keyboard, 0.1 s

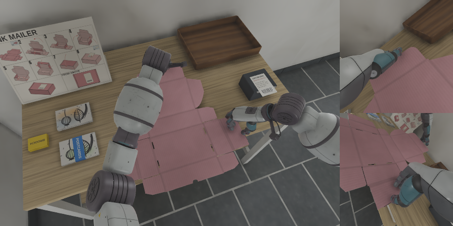R 302 834 401, 6 100 -3, -84 6 53, 30, tips 21 32 153, 30 82 154, 5 84 154. L -39 781 610, 3 99 -11, 23 -11 -97, 0, tips 83 -118 98, 34 -101 129, 7 -105 137. Base. Camera 1658, 1 87 50, 100 -1 0

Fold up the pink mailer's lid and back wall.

R> z3 index 1 1 0 middle 1 0 0 L> d2 r20 s9 e1
